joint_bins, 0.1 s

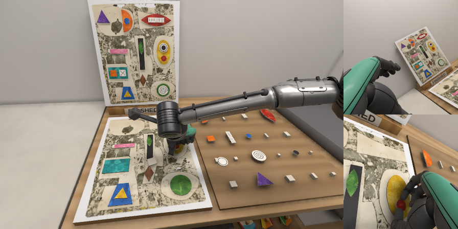R joints 115 29 -116 108 62 -82 115, 529 -95 19, -1 0 -100, 85 -53 -1, 9, tips 18 30 106, 18 63 108, 7 44 66, -10 42 59, -21 41 53. L joints 121 129 -80 130 137 -51 -24, 355 363 303, 49 -45 -75, -72 26 -64, 96, tips 15 12 123, 21 -106 124, 4 -106 125, -13 -107 122, -28 -104 102. Torso joints 208. Base. Head -9 26. Camera 166 -14 423, 80 -14 -58, -15 -99 3

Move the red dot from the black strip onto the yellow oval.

127 128 128 128 127 128 129 14 128 128 128 128 128 128 128 128 128 128 128 128 128 128 128 128 128 128 128 128 128 128 255 128 128 128 128 128 128 128 128 128 128 128 128 128 128 128 128 128 128 128 128 128
